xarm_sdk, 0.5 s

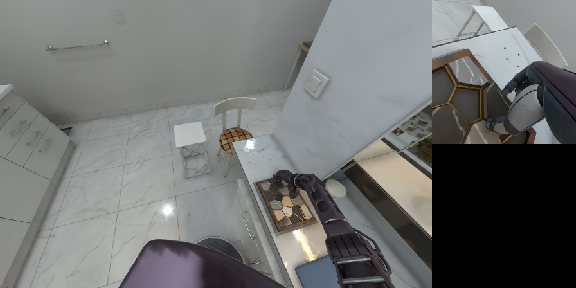R 538 -142 43, 2 1 -100, 61 79 2, 25, tips 12 12 105, 12 63 106, 5 37 55, -9 35 49, -18 35 44. Base. Camera 120 28 767, 56 25 -79, 41 -91 0
arm.set_servo_cartesian([537.6, -142.0, 43.2, 178.9, 0.3, 142.6])
arm.set_gripper_position(263)
arm.move_thumb(12.4, 12.5, 104.6)
arm.move_index(12.1, 62.6, 105.5)
arm.move_middle(5.4, 37.4, 54.5)
arm.move_ring(-8.6, 35.1, 48.6)
arm.move_little(-18.2, 34.8, 44.1)
base.move(0.0, 0.0, 0.0)

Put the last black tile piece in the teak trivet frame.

arm.set_servo_cartesian([537.6, -141.5, 42.0, 178.9, 0.3, 142.6])
arm.set_gripper_position(374)
arm.move_thumb(12.2, 5.6, 104.4)
arm.move_index(12.1, 71.2, 105.5)
arm.move_middle(5.4, 36.9, 57.5)
arm.move_ring(-8.6, 34.6, 51.6)
arm.move_little(-18.2, 34.7, 45.1)
base.move(0.0, -0.1, 0.0)
